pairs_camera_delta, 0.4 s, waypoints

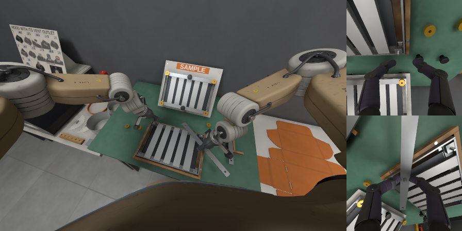R 145 143 555, -11 44 89, -82 47 -33, 14, tips 0 -14 144, 0 17 146. L -126 16 644, 10 28 96, -96 -24 17, 37, tips 0 27 146, 0 -26 147. Base. Camera 604, 0 -59 -81

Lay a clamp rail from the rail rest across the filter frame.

R: position x=-117 y=+21 z=-17 rotation rx=-0.1 ry=-15.8 rz=-20.9 grip=-14 thumb thumb_x=+0 thumb_y=+36 thumb_z=-24 index index_x=+0 index_y=-52 index_z=-42 | L: position x=-33 y=-37 z=+42 rotation rx=-2.2 ry=-0.6 rz=+0.5 grip=-1 thumb thumb_x=+0 thumb_y=+0 thumb_z=+0 index index_x=+0 index_y=+0 index_z=-1 | base forward=+0 left=+0 turn_left=+0.0
